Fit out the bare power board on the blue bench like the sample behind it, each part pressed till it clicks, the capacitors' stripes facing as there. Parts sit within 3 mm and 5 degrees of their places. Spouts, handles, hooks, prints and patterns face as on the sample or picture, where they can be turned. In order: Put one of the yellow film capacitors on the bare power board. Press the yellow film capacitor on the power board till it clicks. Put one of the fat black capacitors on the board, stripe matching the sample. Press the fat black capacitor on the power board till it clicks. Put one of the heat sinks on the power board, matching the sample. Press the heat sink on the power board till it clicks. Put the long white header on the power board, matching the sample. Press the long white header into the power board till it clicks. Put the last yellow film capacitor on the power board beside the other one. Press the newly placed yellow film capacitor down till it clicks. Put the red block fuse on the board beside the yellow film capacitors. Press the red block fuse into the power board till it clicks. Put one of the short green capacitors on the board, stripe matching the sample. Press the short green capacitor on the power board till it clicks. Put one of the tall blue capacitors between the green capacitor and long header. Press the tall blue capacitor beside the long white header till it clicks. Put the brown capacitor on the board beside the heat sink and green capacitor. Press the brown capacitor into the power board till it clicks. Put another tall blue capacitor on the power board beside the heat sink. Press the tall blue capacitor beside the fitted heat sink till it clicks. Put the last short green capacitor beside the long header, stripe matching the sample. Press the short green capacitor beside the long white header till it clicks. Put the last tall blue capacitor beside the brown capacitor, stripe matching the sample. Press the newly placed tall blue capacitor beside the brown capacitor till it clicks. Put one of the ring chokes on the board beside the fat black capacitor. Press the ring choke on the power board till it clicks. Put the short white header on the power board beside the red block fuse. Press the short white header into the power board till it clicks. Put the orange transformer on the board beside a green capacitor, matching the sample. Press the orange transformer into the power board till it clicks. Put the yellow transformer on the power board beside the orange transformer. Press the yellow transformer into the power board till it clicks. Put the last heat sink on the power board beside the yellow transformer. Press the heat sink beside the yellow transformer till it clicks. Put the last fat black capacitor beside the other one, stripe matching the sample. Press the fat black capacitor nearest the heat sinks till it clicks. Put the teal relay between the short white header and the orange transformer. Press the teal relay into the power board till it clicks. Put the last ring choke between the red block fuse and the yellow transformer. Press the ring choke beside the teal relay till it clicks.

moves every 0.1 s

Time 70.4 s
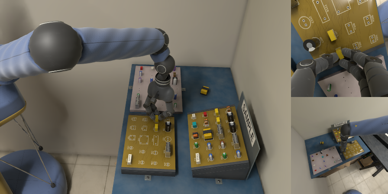C542 R515720469494600499413495549003t500486676i515514678m485509677e447590399

hold
hold
hold
Rt500501500i500499500
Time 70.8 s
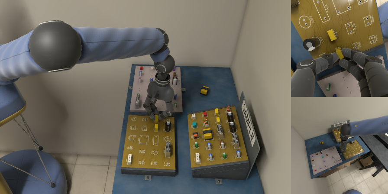C542 R514720469494600499412495548003t500486676i515514678m485509677e447590399

Rt500499500i500499500
Rt500498500i500502500m500502500
Rt500497500i500503500m500503500
Rm500503500
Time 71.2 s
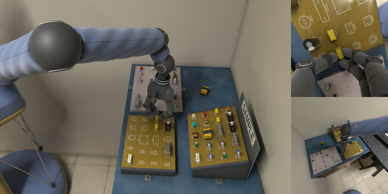C542 R514720469494600499412495548008t500484676i515516678m485511677e447590399

Rt500498500i500501500m500504500
Rm500504501
Rt500499500m500504501
R499496500
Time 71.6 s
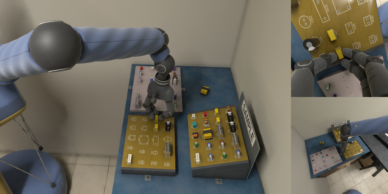C542 R514720469494600499412495548011t500482676i515517678m485515678e447590399

R499491500
R498487500
R497485500502500500500
R497488499503500501500
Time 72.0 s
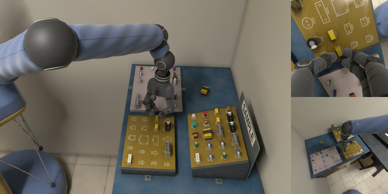C542 R514716469494600500412495548012t500482676i515517678m485516678e445588398

hold
R499498500
R499499501
hold
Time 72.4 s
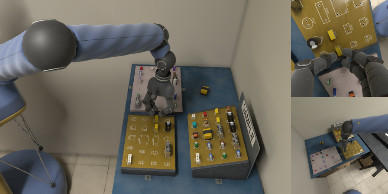C542 R514715469492600501413493548012t500482676i515517678m485516678e444588397

R494498501501500500500
R487498501502500500500
R486499501502500500500
R490500501
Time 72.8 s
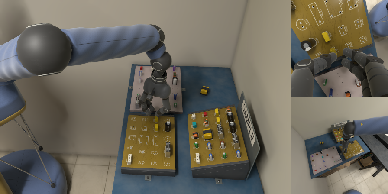C542 R510715469493600504413492548012t500482676i515517678m485516678e442589394

R495502501
R498503501
R500503499
R502504497
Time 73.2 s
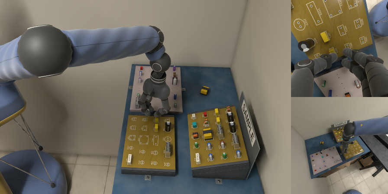C542 R510716469493600503412492548010t500484675i515517678m485516678e442590394

R504508496t500498501
R505512495t500496502
R504515496t500492504
R503517496t500488506
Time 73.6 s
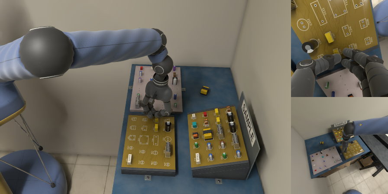C542 R512718468493600503412492548001t500493671i515517678m485516678e443591394

R500517498t500483508
R497516500t500478510
R492510503t500475512
R486502506t500472513
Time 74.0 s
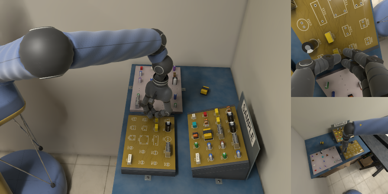C542 R512717468493600503413493548004t500490672i515517678m485516678e444591394

R486494506t500472512
R490488504t500475509
R496487502
R498491501t500498500
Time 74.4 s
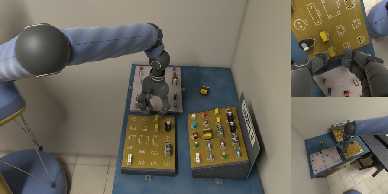C542 R509713470492600503413492548030t500464683i515517678m485516678e441589394

Rt500514496
Rt500516495
R498498500t500512495
Rt500506497
